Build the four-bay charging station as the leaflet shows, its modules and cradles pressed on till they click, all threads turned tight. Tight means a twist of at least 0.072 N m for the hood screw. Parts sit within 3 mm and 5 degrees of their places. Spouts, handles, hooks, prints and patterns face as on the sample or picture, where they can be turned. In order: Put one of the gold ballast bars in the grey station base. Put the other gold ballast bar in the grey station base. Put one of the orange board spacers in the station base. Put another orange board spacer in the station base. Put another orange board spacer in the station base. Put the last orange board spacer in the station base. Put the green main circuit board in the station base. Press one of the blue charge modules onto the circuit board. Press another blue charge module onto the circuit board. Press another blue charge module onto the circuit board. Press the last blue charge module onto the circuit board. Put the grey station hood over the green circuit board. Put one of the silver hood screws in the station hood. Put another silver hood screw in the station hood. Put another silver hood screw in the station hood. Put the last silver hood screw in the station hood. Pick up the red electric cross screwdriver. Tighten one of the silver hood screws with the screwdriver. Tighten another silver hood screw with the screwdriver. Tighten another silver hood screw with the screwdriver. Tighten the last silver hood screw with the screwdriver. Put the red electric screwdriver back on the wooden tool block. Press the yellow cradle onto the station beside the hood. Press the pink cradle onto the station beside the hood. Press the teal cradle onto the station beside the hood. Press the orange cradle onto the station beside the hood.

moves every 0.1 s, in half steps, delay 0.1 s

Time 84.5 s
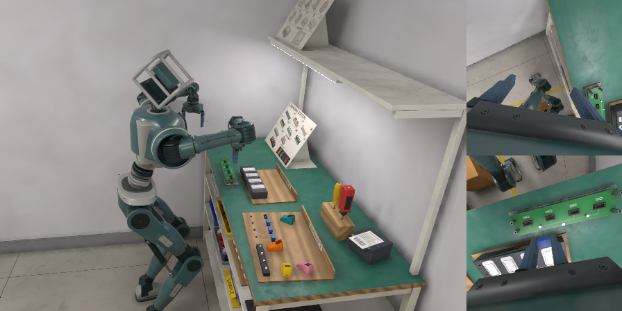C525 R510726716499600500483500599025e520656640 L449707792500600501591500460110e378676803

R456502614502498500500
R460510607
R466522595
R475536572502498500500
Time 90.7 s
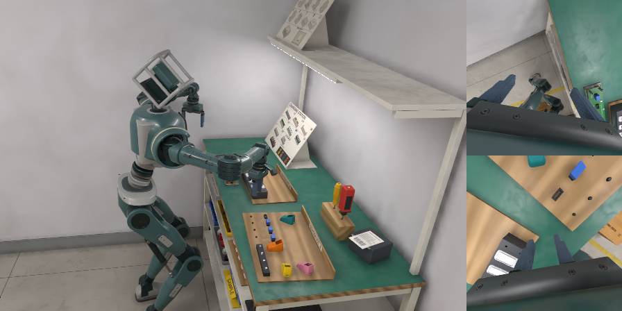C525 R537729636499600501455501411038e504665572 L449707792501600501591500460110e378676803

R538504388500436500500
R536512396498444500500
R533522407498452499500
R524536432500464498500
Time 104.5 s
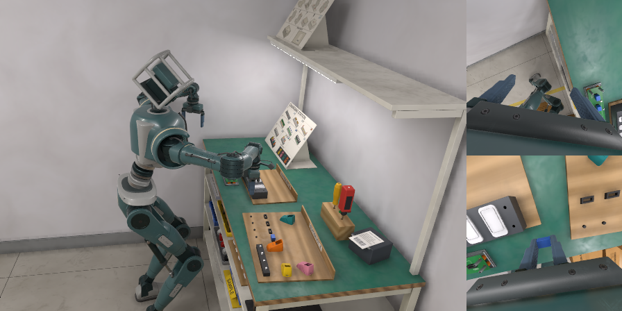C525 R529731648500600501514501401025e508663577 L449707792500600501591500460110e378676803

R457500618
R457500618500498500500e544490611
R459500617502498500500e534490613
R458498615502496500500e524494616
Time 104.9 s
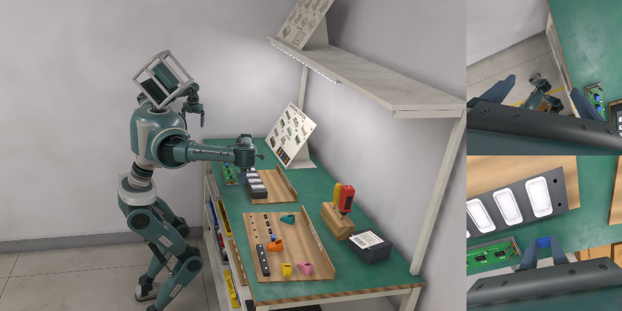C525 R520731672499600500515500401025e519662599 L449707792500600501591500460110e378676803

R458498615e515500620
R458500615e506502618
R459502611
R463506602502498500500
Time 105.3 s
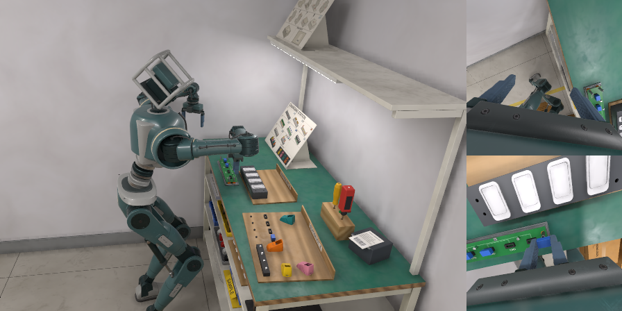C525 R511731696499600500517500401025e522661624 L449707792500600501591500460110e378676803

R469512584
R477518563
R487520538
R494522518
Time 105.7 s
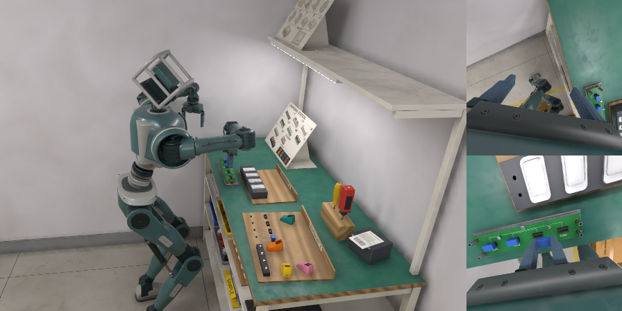C525 R505733713499600500518500402025e520664643 L449707792500600501591500460110e378676803

R499514506
R500506502
hold
hold
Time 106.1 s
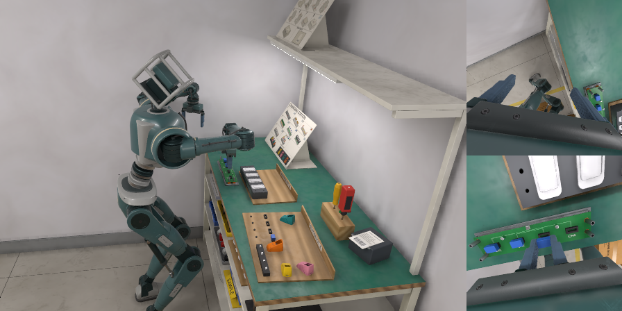C525 R504737717499600501518501402025e520666645 L449707792500600501591500460110e378676803

R498508499
R498516499
R498518499
R500518500
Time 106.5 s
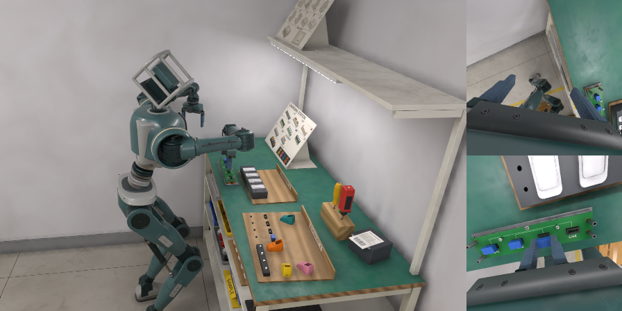C525 R504739717499600500518501402025e520667645 L449707792500600501591500460110e378676803

R498522499
R498524499498498500500
R498518500
R499518502499500502500
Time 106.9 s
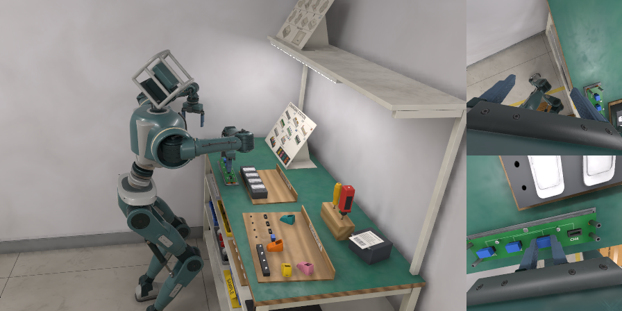C525 R503741717500600500519500402025e519668646 L449707792501600501591500460110e378676803

R497518505
R495516505
R497520505
R497526503
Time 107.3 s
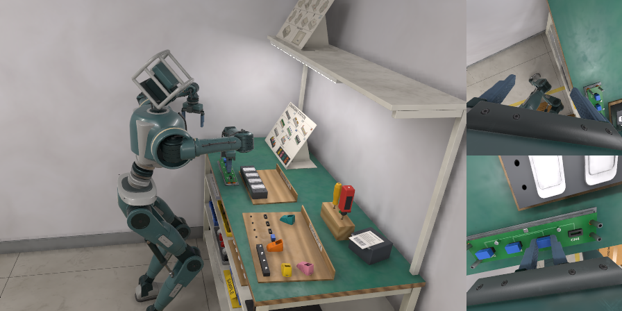C525 R503742717499600499518499402025e519669647 L449707792501600501591500460110e378676803

R498532499
R497532495
hold
hold
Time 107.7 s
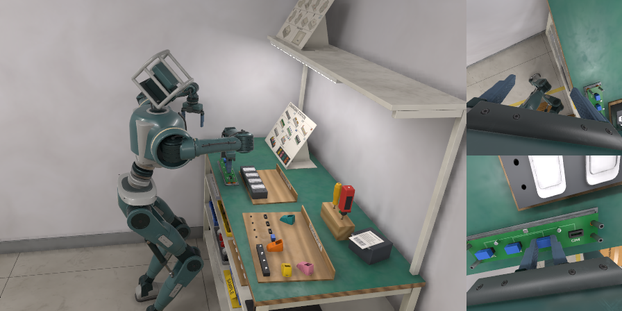C525 R503742717500600500518501402025e519669646 L449707792501600501591500460110e378676803

hold
R498516499 L516496482
R500502500499500502510 L532490461
R500500500500500502509 L545484441
R500496500500500500500 L553480429
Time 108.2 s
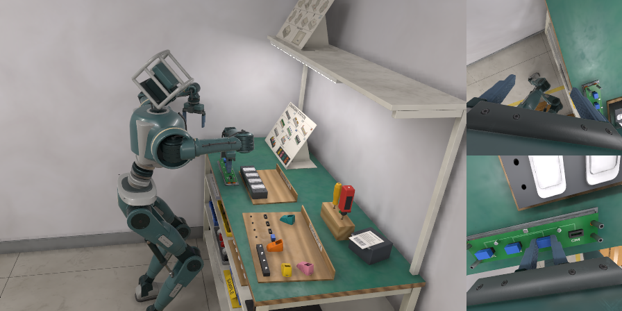C525 R503742717499600500518500402025e519669646 L451707789501600501591500460110e381672804

R500480498 L557480422e577424510
R500464500500500500504 L555480423498500500500e581428503
R500456500 L549484432
R500456500 L540486445
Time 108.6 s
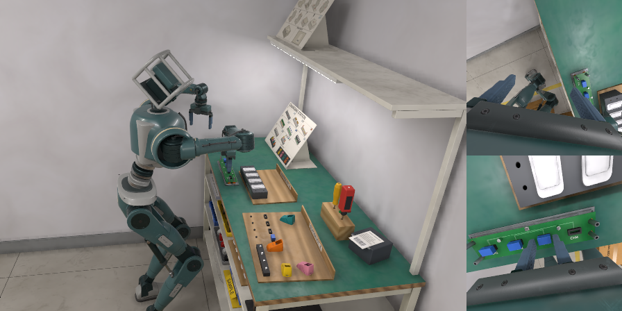C525 R503740717499600500518500402034e519667646 L462703774500600501591500459110e396656806

R500464500 L531490459
R500472502 L522492472
R500486500 L511496485
hold
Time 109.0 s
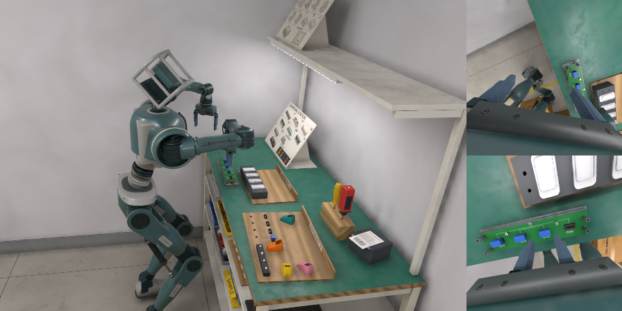C525 R503731717499600500518501402038e519663645 L470700763500600500591500459110e407648804

hold
hold
B500502495
B501508481
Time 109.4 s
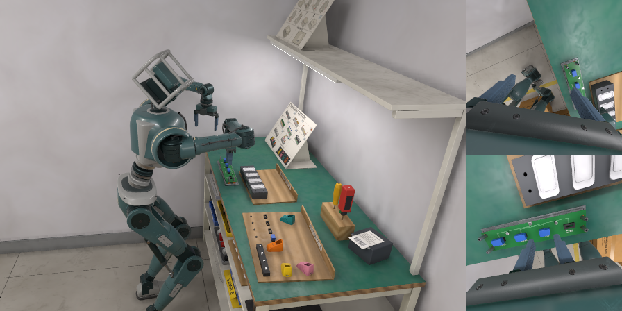C525 R504730717499600500518501402038e519663645 L470700762500600500591500459110e407647804

B502516463
B503521452
B503521453
B502515465
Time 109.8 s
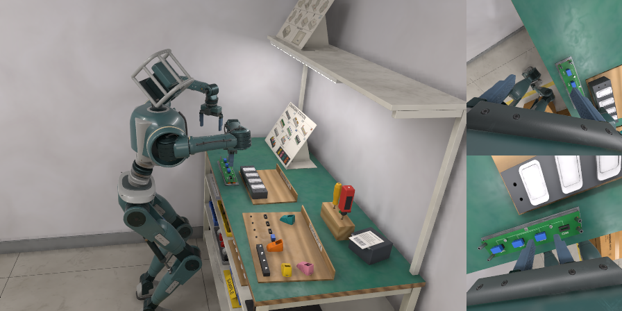C525 R506730714499600500508501400038e515663641 L478700762500600500587500450110e418647809

hold
hold
hold
hold
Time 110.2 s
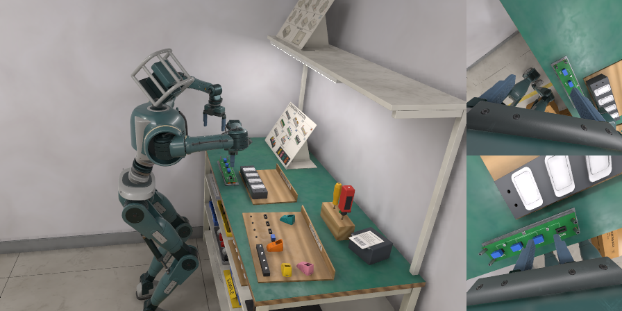C525 R508730712499600501503501400038e512663638 L482700762500600500584500446110e426647813

hold
hold
R508500473500512500500
R518502445500524500500
R528504417500540500500
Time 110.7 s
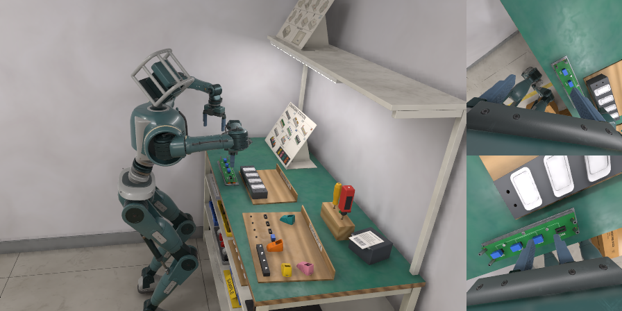C525 R508730711499600500500500400038e513663637 L482700762500600500584500446110e425647813

R532504400500550500500
R535504392500560500500
R535504392500564500500
R533504396498568501500
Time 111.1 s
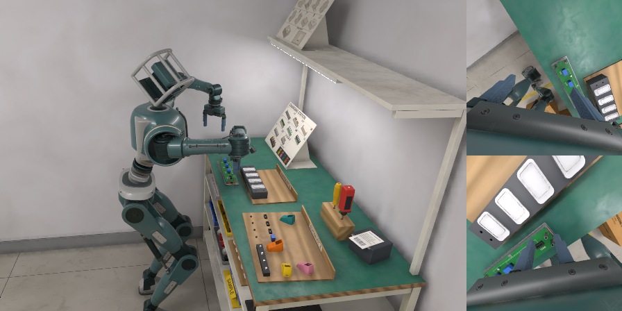C525 R513731694499600501472501404038e512662617 L482700762500600500584500446110e425648813

R530504401498568501500e473494409
R530504405498568501500e470494417
R531504407500566500500e468496427
R530504410500566500500e465500430
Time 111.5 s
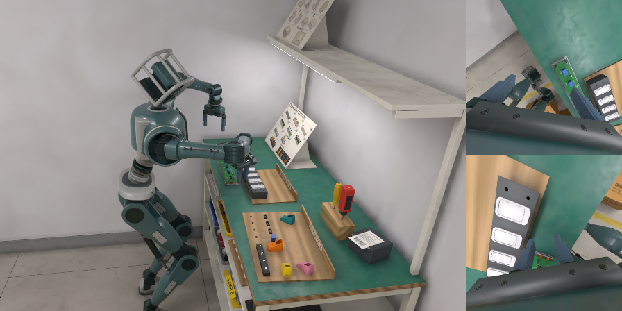C525 R521732670499600501426500433038e507662598 L482700762500600500584500446110e425648813

R529504412500566500500
R528502415498568501500
R527504413498568501500
R529504414500566500500
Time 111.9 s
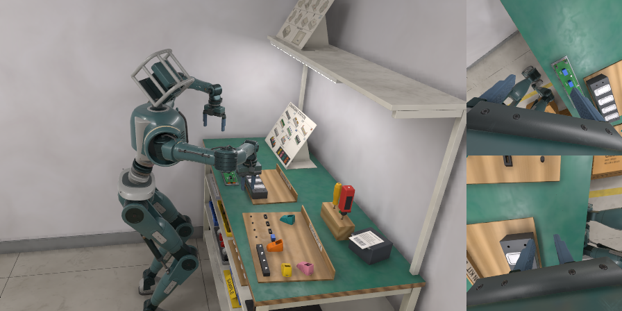C525 R527733652499600501403500476038e499662584 L482700762500600500584500446110e425648813

R529504414500566500500
R529504414498568501500
R529504412498568501500
R528504411500566500500
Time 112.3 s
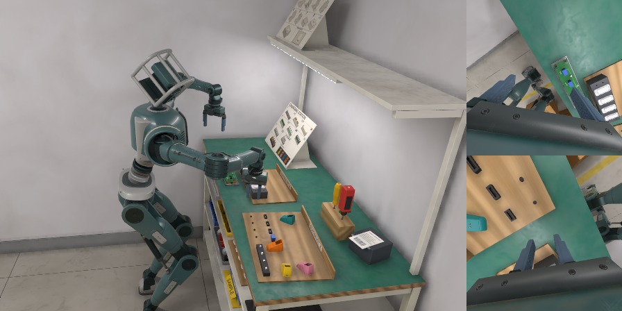C525 R533733634499600501403499524038e491665573 L482700762500600500584500446110e425648813

R529502408500566500500e466498471
R531502407499566498500e470500475
R532502405497566499500e471502477
R531506398498566501500
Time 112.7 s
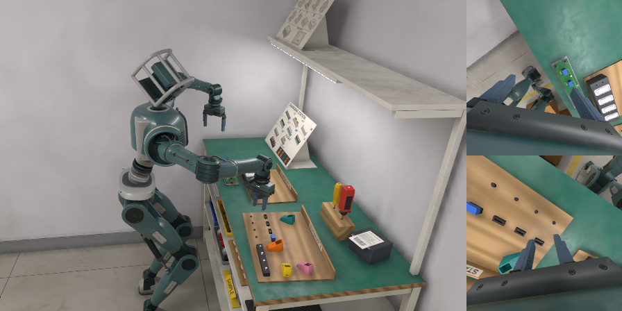C525 R540734615500600502426499567038e484665567 L482700762500600500584500446110e425648813

R534504395500566500500
R533506396500562500500
R531506403500552500500
R526510418499540498500
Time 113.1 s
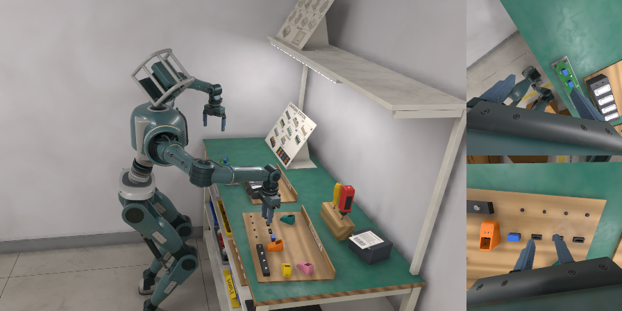C525 R546735596500600502460498592038e479667563 L482700762500600500584500446110e425648813

R522514437499530498500
R514518460498518501500
R509520479498508501500
R503514492
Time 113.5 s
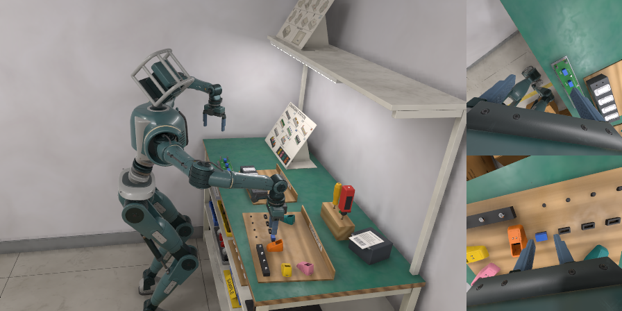C525 R551738579500600502488498599038e479668563 L482700762500600500584500446110e425648813

hold
hold
hold
R502506499
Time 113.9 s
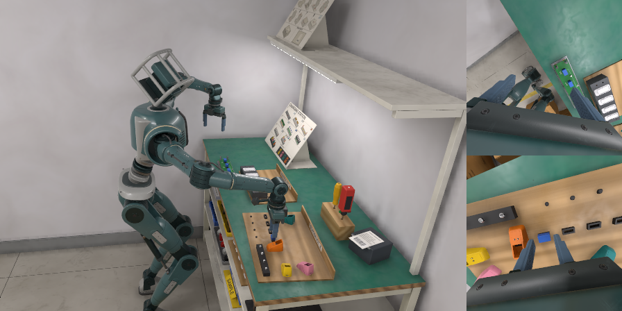C525 R551740578500600501488499599038e480669564 L482700762500600500584500446110e425648813

R502512499
R503522501
R501524502
R500522500
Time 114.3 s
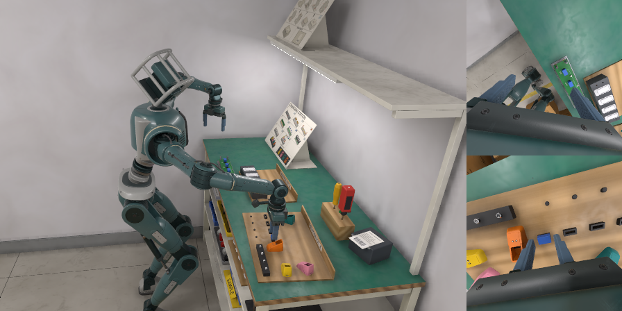C525 R552743578500600501489499599038e480669564 L482700762500600500584500446110e425648813

R500516500
R500510500
hold
R500500500
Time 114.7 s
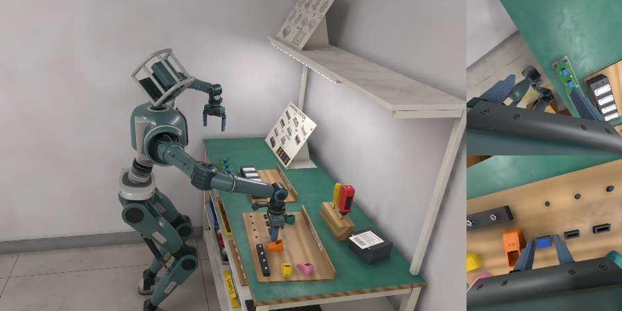C525 R552746578500600501488499599038e481670564 L482700762500600500584500446110e425648813

R500498500500502500462
hold
R500500500
hold
hold
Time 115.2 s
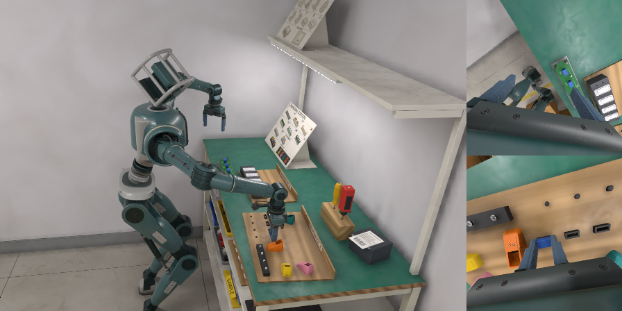C525 R552746578500600501489499599025e481670564 L482700762500600500584500446110e425648813

hold
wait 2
R500472500
R499446507
R487432538e486476493
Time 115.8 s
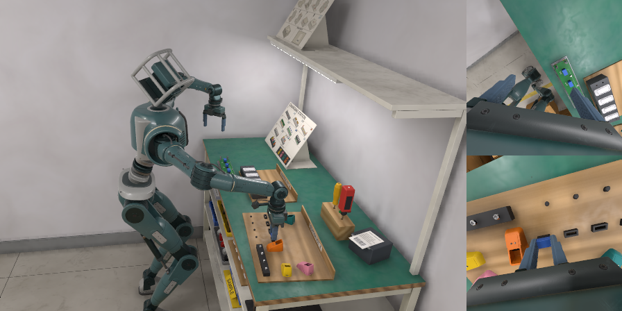C525 R552742578500600501489499599025e481670564 L482700762500600500584500446110e425648813

R472440574500498500500
R463460600
R460482612
R459496616501498502500
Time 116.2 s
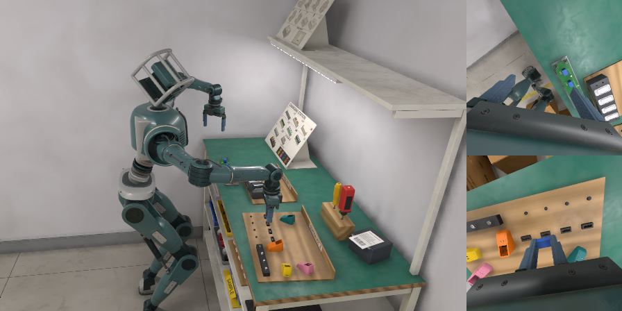C525 R547732591501600501488499599025e478666563 L482700762500600500584500446110e425647813

R458500617
R457502615501498502500e531490524
R458500617502498499500e536482530
R459500616502496499500
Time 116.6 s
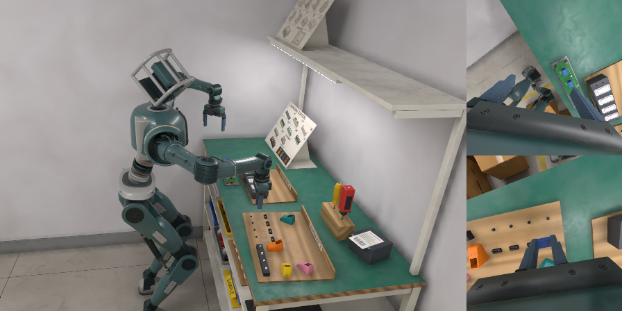C525 R537731619500600501487499599025e483665566 L482700762500600500584500446110e425647813

R459500615
R459500615
R458500617501498502500
R458500617
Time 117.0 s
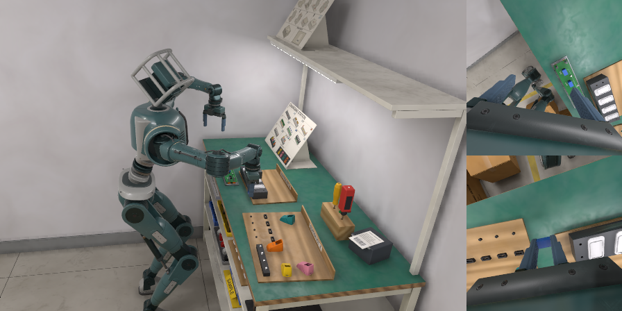C525 R528731643500600501485499599025e493662575 L482700762500600500584500446110e425648813

R459500615500498500500e554484584
R459500615502498499500
R459498615502498499500
R459500615
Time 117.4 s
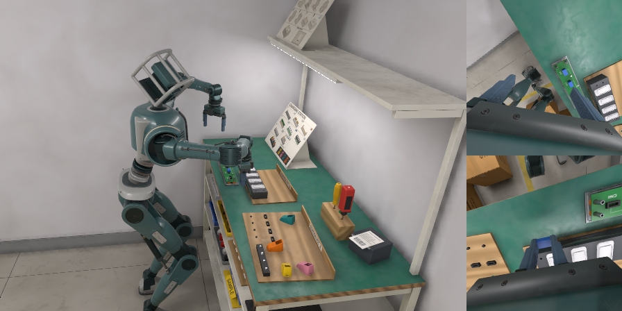C525 R519731667499600501484499599025e504660593 L482700762500600500584500446110e425648813

R459500615500498500500
R461502609
R464504601502498499500
R471512581
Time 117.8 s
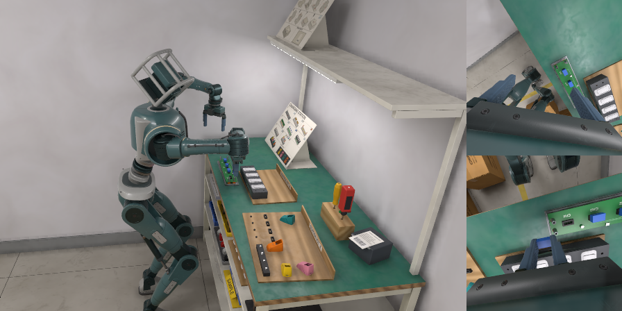C525 R511731690499600500483500598025e512660615 L482700762500600500584500446110e425648813

R477518564e504504563
R486522538
R495522519
R500516504
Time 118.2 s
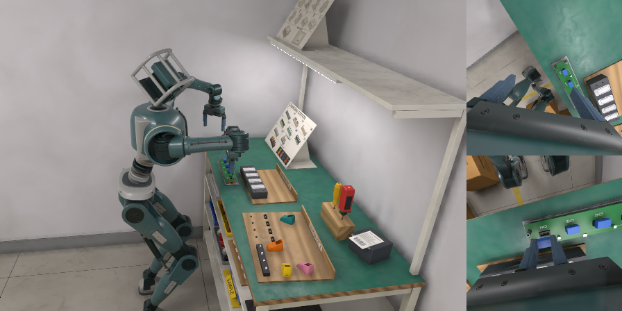C525 R506735702500600500482499598025e513661629 L482700762500600500584500446110e425647813

hold
hold
hold
R499506498
R499514498
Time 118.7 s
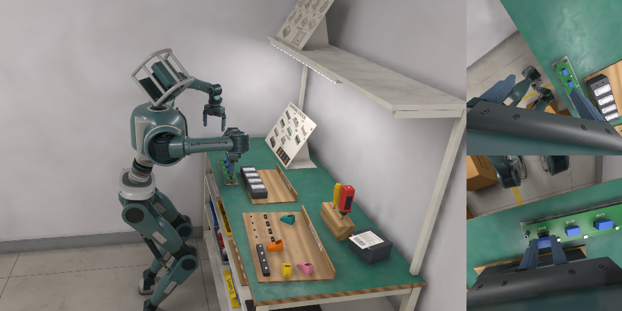C525 R506737702500600501482499598025e513663630 L482700762500600500584500446110e425647813

R499518498
R500518500
R499522498499500503500
R497524497
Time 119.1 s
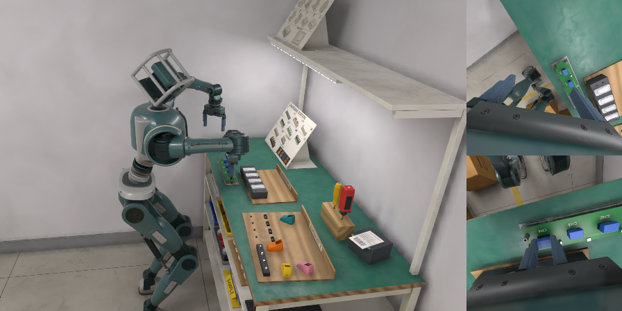C525 R506740702499600501482499598025e513664630 L482700762500600500584500446110e425647813

R497518499
R496516502
R496516506
R496518506
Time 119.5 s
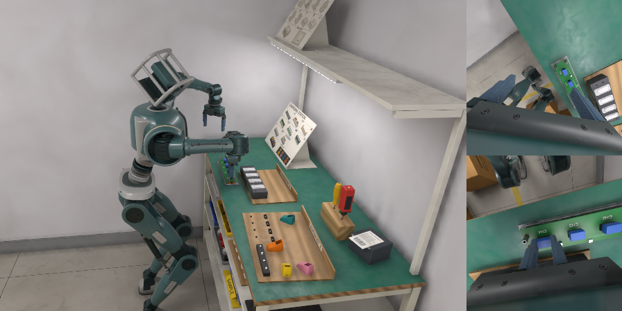C525 R506741702499600500482499598025e513665630 L481700762500600500584500446110e425647813

R495522504
R496526502
R497532497
R496536495
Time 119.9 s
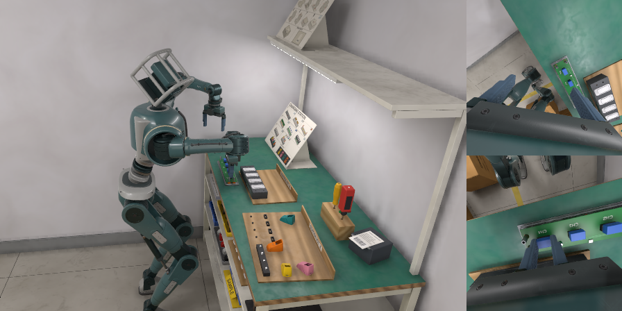C525 R506742702499600500482500598025e513666631 L481700762500600500584500446110e425647813

R495534493
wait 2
R498516496
R499502498499500503510
R499498498500500500509
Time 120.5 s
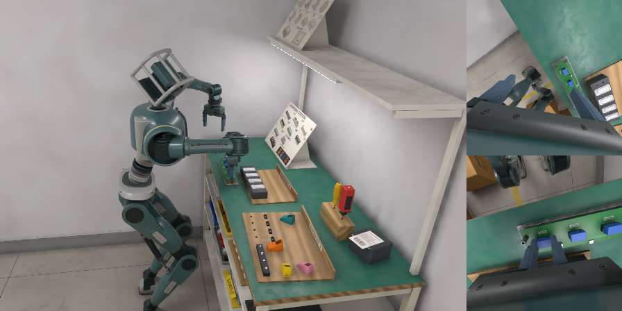C525 R506742702499600501482499598025e513666630 L481700762500600500584500446110e425648813

hold
hold
R503496501
R503476501
